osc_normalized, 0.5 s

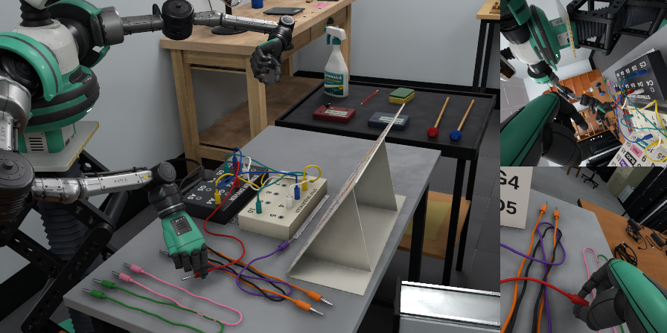R 395 -340 831, 7 4 -100, 48 -88 0, 2, tips 15 35 124, 16 59 125, 7 45 62, -10 43 56, -22 42 51. L 563 202 1074, 26 -86 -43, 95 30 -1, 8, tips 15 -30 124, 15 -63 125, 6 -43 74, -10 -40 66, -22 -39 59. Base. Camera 580 -1249 1550, -6 89 -46, 100 3 -7

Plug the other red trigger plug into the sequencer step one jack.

[-0.040, 0.039, -0.097, -0.003, 0.014, -0.093, 1.00, 0.000, 0.000, 0.000, 0.000, 0.000, 0.000, 0.000, 0.000, 0.000, 0.000, 0.000, 0.000, 0.000, 0.000, 0.000, 0.000, 0.000, 0.000, 0.000, 0.000, 0.000, 0.82, 0.000, 0.000, 0.000, 0.000, 0.000, 0.000, 0.000, 0.000, 0.000, 0.000, 0.000, 0.000, 0.000, 0.000, 0.000, 0.000, 0.000, 0.000]
